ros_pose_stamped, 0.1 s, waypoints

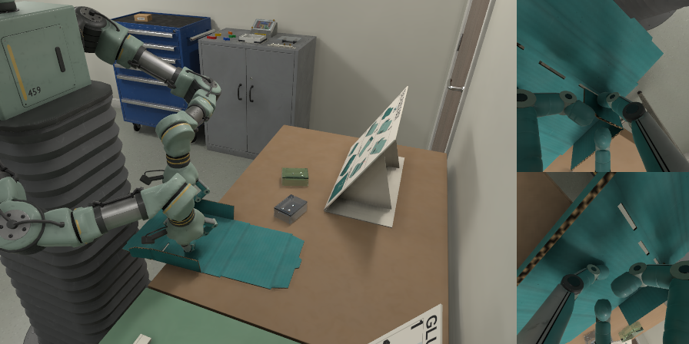R 490 -28 15, -14 38 -91, -33 85 41, 10, tips 0 1 146, 17 9 108, -16 10 109. L 406 71 32, -1 1 -100, -95 30 1, 10, tips 0 1 147, 16 -10 108, -16 -10 108. Base. Camera 926 -646 688, -32 79 -53, 92 38 1
right_pose: {position: {x: 0.4896, y: -0.0277, z: 0.0152}, orientation: {x: 0.179, y: -0.961, z: -0.206, w: 0.036}}
right_gripper: {position: 0.0098}
right_thumb: {thumb_x: 0.0000, thumb_y: 0.0005, thumb_z: 0.1463}
right_index: {index_x: 0.0168, index_y: 0.0094, index_z: 0.1082}
right_middle: {middle_x: -0.0163, middle_y: 0.0096, middle_z: 0.1086}
left_pose: {position: {x: 0.4065, y: 0.0712, z: 0.0316}, orientation: {x: 0.590, y: -0.807, z: -0.004, w: 0.001}}
left_gripper: {position: 0.0098}
left_thumb: {thumb_x: 0.0000, thumb_y: 0.0007, thumb_z: 0.1471}
left_index: {index_x: 0.0164, index_y: -0.0096, index_z: 0.1083}
left_middle: {middle_x: -0.0165, middle_y: -0.0096, middle_z: 0.1081}
base: {forward: 0.0000, left: 0.0000, turn_left: 0.000}

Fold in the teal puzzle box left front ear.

right_pose: {position: {x: 0.4874, y: -0.0266, z: 0.0082}, orientation: {x: 0.174, y: -0.963, z: -0.201, w: 0.039}}
right_gripper: {position: 0.0174}
right_thumb: {thumb_x: 0.0000, thumb_y: -0.0124, thumb_z: 0.1522}
right_index: {index_x: 0.0169, index_y: 0.0094, index_z: 0.1088}
right_middle: {middle_x: -0.0167, middle_y: 0.0100, middle_z: 0.1087}
left_pose: {position: {x: 0.4401, y: 0.0834, z: 0.0279}, orientation: {x: 0.689, y: -0.724, z: -0.002, w: 0.002}}
left_thumb: {thumb_x: 0.0000, thumb_y: -0.0012, thumb_z: 0.1458}
left_index: {index_x: 0.0165, index_y: -0.0097, index_z: 0.1086}
left_middle: {middle_x: -0.0165, middle_y: -0.0098, middle_z: 0.1087}
base: {forward: 0.0001, left: 0.0002, turn_left: 0.000}
